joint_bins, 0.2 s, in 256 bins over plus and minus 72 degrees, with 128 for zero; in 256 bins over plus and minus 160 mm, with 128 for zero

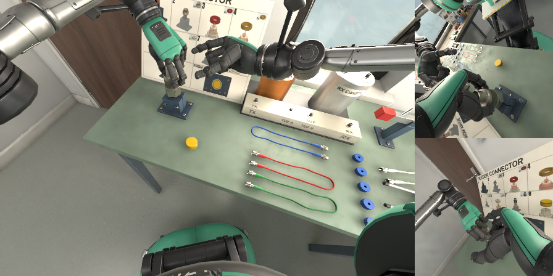R joints 142 64 -139 125 141 4 35, 525 -63 205, 2 94 -33, 100 -4 -6, 58, tips 15 1 124, 16 104 124, 6 43 74, -10 40 66, -21 39 60. L joints 103 6 -83 40 119 -102 -110, 584 8 125, 9 -8 -99, 83 55 3, 36, tips 18 -20 124, 24 -71 126, 6 -72 125, -10 -43 55, -22 -41 51. Torso joints 156. Base. Camera 182 -14 420, 52 -13 -84, -17 -98 4

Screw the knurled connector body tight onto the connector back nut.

108 134 145 124 121 123 125 143 128 128 128 127 121 129 128 128 128 128 128 128 128 128 128 128 128 128 128 128 128 128 56 128 128 128 128 128 128 128 128 128 128 128 128 128 128 128 128 128 128 128
